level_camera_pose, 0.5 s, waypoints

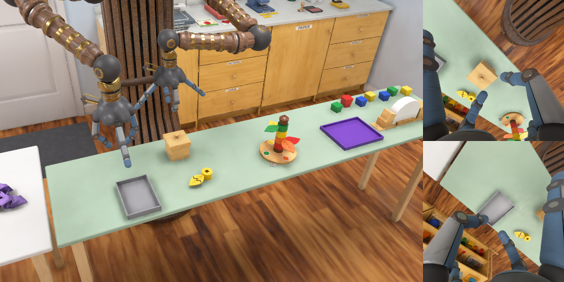R -291 813 1037, 0 100 0, 91 0 41, 38, tips 0 -29 178, 143 0 160, 0 29 179, -146 0 158. L -135 856 1368, 1 100 0, -41 1 91, 49, tips 0 34 179, 146 0 158, 0 -34 179, -146 0 157. Base. Camera 1080, 3 61 79, 100 -4 0
R427703509500600500591500541038t500500500i500500500m500500500r500500500 L466714592501600500459501591049t500500500i500500500m500500500r500500500 B500500500

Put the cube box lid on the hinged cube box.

done
